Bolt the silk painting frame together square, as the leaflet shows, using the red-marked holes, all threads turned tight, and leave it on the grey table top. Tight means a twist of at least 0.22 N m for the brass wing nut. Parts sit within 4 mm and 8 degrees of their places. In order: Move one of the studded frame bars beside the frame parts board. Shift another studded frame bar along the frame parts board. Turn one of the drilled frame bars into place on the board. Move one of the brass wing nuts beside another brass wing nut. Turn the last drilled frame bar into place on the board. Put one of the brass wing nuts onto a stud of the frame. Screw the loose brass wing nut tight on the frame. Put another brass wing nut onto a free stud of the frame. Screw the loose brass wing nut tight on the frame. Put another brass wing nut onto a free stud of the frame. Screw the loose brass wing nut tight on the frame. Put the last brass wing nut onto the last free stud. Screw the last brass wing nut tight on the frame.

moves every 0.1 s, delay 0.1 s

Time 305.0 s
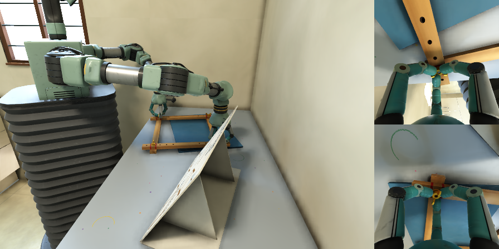C524 R538616460503600500409503542015t500483632i513507633m488507633e488535413 L460618542498600501530501405010t500515631i508495630m488492632e419529589

R499499500501573501500e501505509
R499499500501573501500
R499499500501573500500
R499499500501573500500
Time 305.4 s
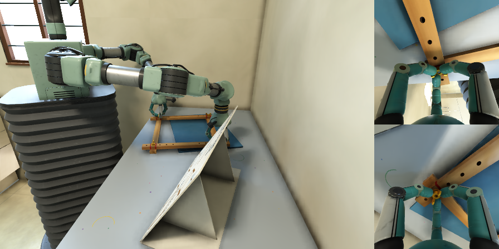C524 R539616460501600499469501595015t500483632i513507633m488507633e488537414 L460618542498600501530501405010t500515631i508495630m488492632e419529589

R499499500501573500500
R499499500501573500500
R499499500501569500500
R499499500501550499500
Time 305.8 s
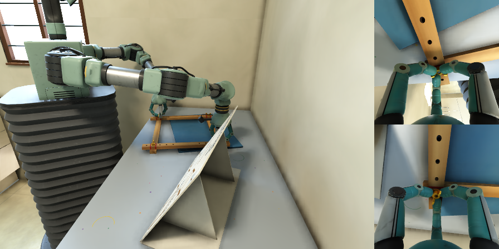C524 R539616460500600500558500581015t500483633i513507633m488507633e488539414 L460618542498600501530501405010t500515631i508495630m488492632e419529589

R499499500
R499499500500511500500
R499499500500503500500
hold
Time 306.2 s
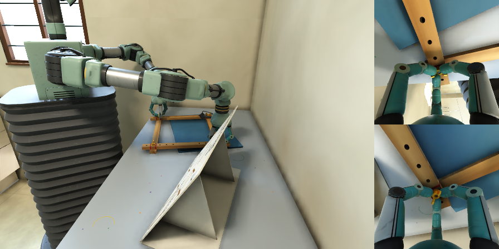C524 R539616460500600500582500558015t500483633i513507633m488507633e488540413 L460618542498600501530501405010t500515631i508495630m488492632e419529589

hold
Rt500504498i495497497m504496497
Rt500500501i499500500m501500500
Rt500498500i501501500m499501500
Rt500497500i503502500m497502500
Rt500495500i504502500m496502500
Rt500492500i508504500m491505500
Rt500490501i510506500m489506500
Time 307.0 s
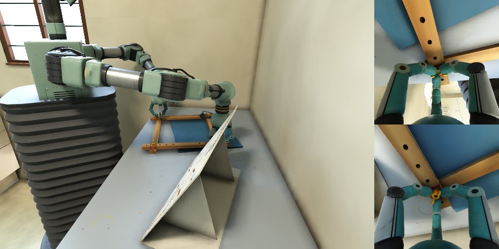C524 R539616460500600500582500557022t500479633i516509633m485509633e488540414 L460618542498600501530501405010t500515631i508495630m488492632e419529589

R498498500t500493500
hold
hold
R498498500500487500500
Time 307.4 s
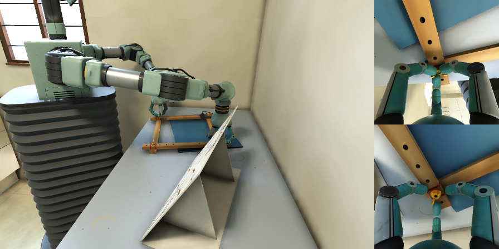C524 R539616460500600500582500557041t500471633i524514633m476514633e488540413 L460618542498600501530501405010t500515631i508495630m488492632e419529589

R498498500500464500500
R498498500500443500500
R498498501500431500500
R497498501500426500500
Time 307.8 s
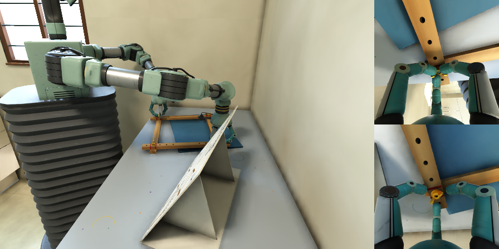C524 R539616460500600500552500585042t500471633i525514633m475515633e488539414 L460618542498600501530501405010t500515631i508495630m488492632e419529589

R497498500500424500500
R497498500500424500500
R497498499500424500500
R497498499500424500500
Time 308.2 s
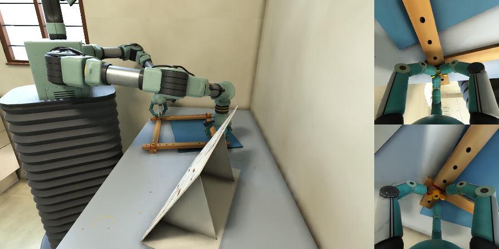C524 R538616460500600500469500595042t500471633i525514633m475515633e488537414 L460618542498600501530501405010t500515631i508495630m488492632e419529589

R498498499500424499500
R498498499500424500500
R498498499500424500500
R498498499500424500500
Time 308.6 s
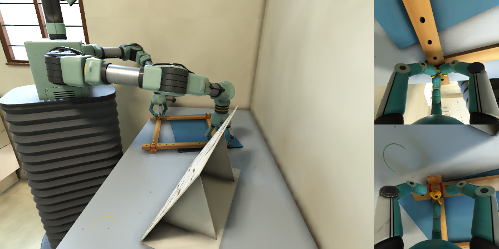C524 R538616460500600500412500548042t500471633i525514633m475515633e488535414 L460618542498600501530501405010t500515631i508495630m488492632e419529589

R499498499500424500500
R499498499500424500500
R499498499500424500500
R499498499500424500500
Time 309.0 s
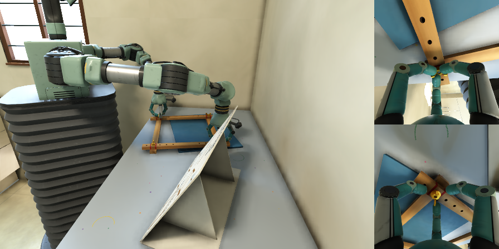C524 R538616459499600500407499464042t500471633i525514633m475515633e488534414 L460618542498600501530501405010t500515631i508495630m488492632e419529589

R499498499500424500500
R499498500500424500500
R499498500500424500500
R499498500500424500500
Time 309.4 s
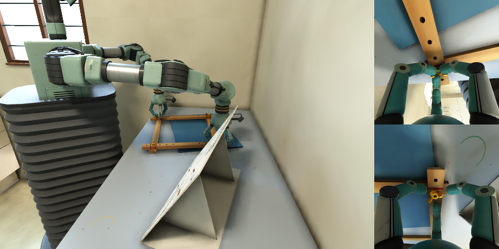C524 R539616459500600499467499406042t500471633i525514633m475515633e488533415 L460618542498600501530501405010t500515631i508495630m488492632e419529589

R499497500501424500500
R499498500500424500500
R499498500500424500500
R499498501500437500500
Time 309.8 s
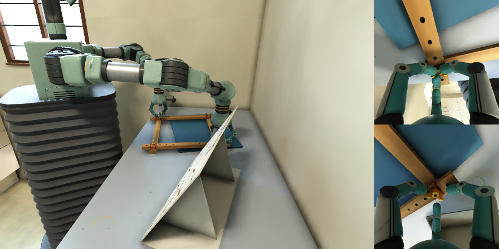C524 R539615459500600499559500419042t500471633i525514633m475515633e489531415 L460618542498600501530501405010t500515631i508495630m488492632e419529589

R499498501500460500500
hold
hold
hold
